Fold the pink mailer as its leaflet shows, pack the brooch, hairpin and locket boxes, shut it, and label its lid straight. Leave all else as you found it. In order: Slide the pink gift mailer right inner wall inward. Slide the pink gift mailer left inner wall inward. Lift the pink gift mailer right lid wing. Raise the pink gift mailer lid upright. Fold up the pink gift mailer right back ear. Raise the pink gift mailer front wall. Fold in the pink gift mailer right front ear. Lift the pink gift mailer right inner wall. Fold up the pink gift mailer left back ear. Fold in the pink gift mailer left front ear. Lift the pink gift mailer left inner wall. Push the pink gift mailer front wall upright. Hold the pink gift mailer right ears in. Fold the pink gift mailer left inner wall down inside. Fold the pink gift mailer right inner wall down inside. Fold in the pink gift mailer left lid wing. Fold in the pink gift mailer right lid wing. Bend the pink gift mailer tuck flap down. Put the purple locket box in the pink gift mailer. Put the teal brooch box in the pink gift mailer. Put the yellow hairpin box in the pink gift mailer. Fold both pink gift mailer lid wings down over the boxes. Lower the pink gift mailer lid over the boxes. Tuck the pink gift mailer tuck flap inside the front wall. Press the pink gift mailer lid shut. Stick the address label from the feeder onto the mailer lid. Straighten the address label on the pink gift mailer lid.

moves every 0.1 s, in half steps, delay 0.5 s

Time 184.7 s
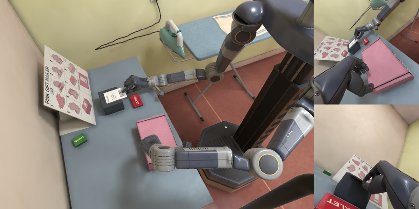C555 R452719429414537466466407486000t515539624i516552626m506544568r490541561l479540555e579712453 L493706335494600499536502407040t515480624i521426625m504425625r487425622l473423609e579658303

R527422508
R515452505
hold
hold
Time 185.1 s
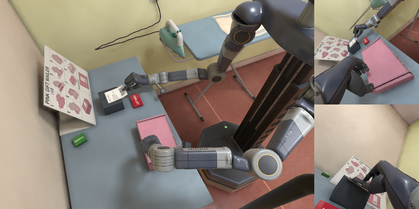C555 R454713431414538466465407486000t515539624i517551625m506544568r490541560l478541554e582712453 L493706335494600499536502407040t515480624i521426625m504425625r487425622l473423609e579658303

hold
hold
hold
Re495500488
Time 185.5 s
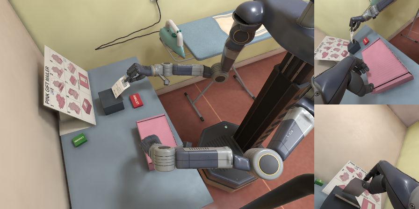C555 R458699432414538466465407486000t515539624i517551625m506544568r490542560l478541554e587713453 L493706335494600499536502407040t515480624i521426625m504425625r487425622l473423609e579658303

Re496500478
Re496500480
Re495500482
Rt502504499e495500482
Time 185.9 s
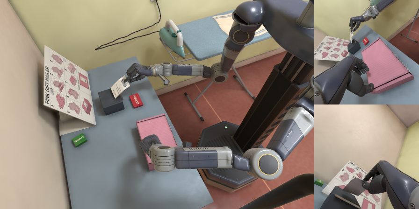C555 R458700432414537466465407486000t515539624i517551625m506544568r490542560l478541554e587713453 L493706335494600499536502407040t515480624i521426625m504425625r487425622l473423609e579658303

Re494500479
hold
Re493498481
Re493498475
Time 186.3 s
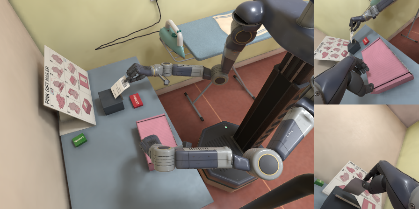C555 R458700432414537466465407486000t515539624i517551625m506544568r490542560l478541554e586713450 L493706335494600499536502407040t515480624i521426625m504425625r487425622l473423609e579658303

Re493498477
Re493498477
Re491496476
R502498501e491496474
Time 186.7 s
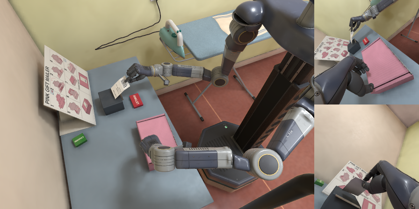C555 R458700432414537466465407486000t515539624i517551625m506544568r490542560l478541554e586713445 L493706335494600499536502407040t515480624i521426625m504425625r487425622l473423609e579658303

Re490496472
Re489494469
Re487492467
R502498501e486490464
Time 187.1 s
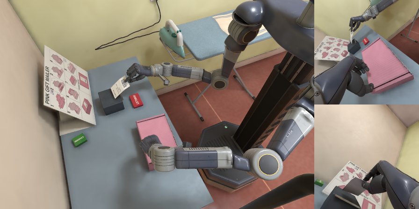C555 R458700432414537466465407486000t515539624i517551625m506544568r490542560l478541554e585713441 L493706335494600499536502407040t515480624i521426625m504425625r487425622l473423609e579658303

Re483488461
Re480484458
Re478482455
Re475478454
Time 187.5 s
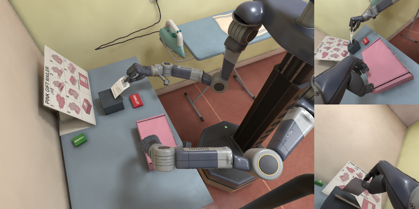C555 R458699432414537466466407486000t515539624i517551625m506544568r490542560l478541554e583712435 L493706335494600499536502407040t515480624i521426625m504425625r487425622l473423609e579658303

Re469474451
Re466468449
R505498497e473468454
R525496468498502499500 L503498499
